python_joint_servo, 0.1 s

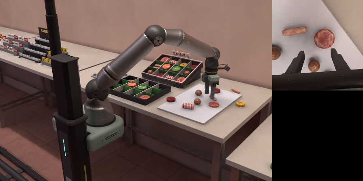R joints 47 42 25 80 -18 62 15, 550 -321 74, -1 0 -100, -57 -82 0, 61. Torso joints 486. Base. Camera -831 -1109 762, 66 64 -39, 69 -72 -3
arm.servo_j([0.829, 0.735, 0.429, 1.395, -0.323, 1.086, 0.257])
arm.gripper.move(0.061)
torso.move(0.486)
base.move(0.000, 0.000, 0.000)

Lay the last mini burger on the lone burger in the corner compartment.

arm.servo_j([0.841, 0.793, 0.410, 1.338, -0.333, 1.079, 0.221])
